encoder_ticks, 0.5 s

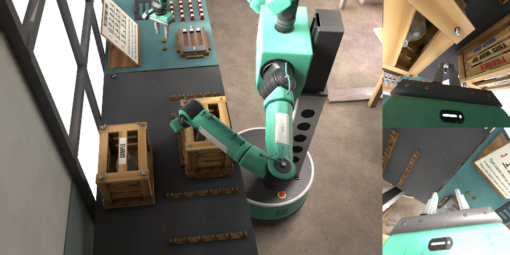R joints 115 35 -108 95 -70 85 -6, 604 -166 271, 0 0 -100, 89 -46 0, 44. L joints 115 92 -106 127 99 -72 -11, 454 386 222, 30 -31 -90, 73 69 1, 14. Torso joints 604. Base. Camera 272 1384 1472, 8 -63 -77, -99 -11 -2
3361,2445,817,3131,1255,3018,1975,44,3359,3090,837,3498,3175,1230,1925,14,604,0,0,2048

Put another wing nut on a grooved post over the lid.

3362,2445,817,3129,1256,3020,1973,44,3409,3232,899,3504,3221,1096,1848,0,602,0,0,2048
